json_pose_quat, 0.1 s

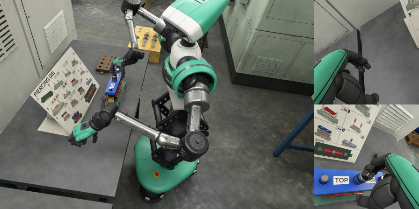R 354 -91 1040, 3 -2 -100, 70 -71 4, 40, tips 15 20 124, 24 74 125, 7 75 125, -10 41 66, -21 39 60. L 501 357 1046, 1 -1 -100, -100 0 -1, 54, tips 15 -12 124, 24 -81 126, 6 -82 126, -10 -40 66, -21 -39 59. Base. Camera 372 937 1849, -18 -69 -70, -98 15 11
{"right": {"position": [0.354, -0.091, 1.040], "rotation": [0.017, 0.926, 0.377, 0.009], "gripper": 0.040, "thumb": [0.015, 0.020, 0.124], "index": [0.024, 0.074, 0.125], "middle": [0.007, 0.075, 0.125], "ring": [-0.010, 0.041, 0.066], "little": [-0.021, 0.039, 0.060]}, "left": {"position": [0.501, 0.357, 1.046], "rotation": [0.001, 0.706, -0.709, 0.005], "gripper": 0.054, "thumb": [0.015, -0.012, 0.124], "index": [0.024, -0.081, 0.126], "middle": [0.006, -0.082, 0.126], "ring": [-0.010, -0.040, 0.066], "little": [-0.021, -0.039, 0.059]}, "base": [0.000, 0.000, 0.000]}

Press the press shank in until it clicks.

{"right": {"position": [0.354, -0.090, 1.049], "rotation": [0.004, 0.926, 0.378, -0.004], "gripper": 0.041, "thumb": [0.015, 0.019, 0.124], "index": [0.024, 0.076, 0.126], "middle": [0.006, 0.076, 0.127], "little": [-0.021, 0.039, 0.059]}, "left": {"position": [0.503, 0.356, 1.045], "rotation": [0.001, 0.706, -0.708, 0.004], "thumb": [0.015, -0.011, 0.125]}}
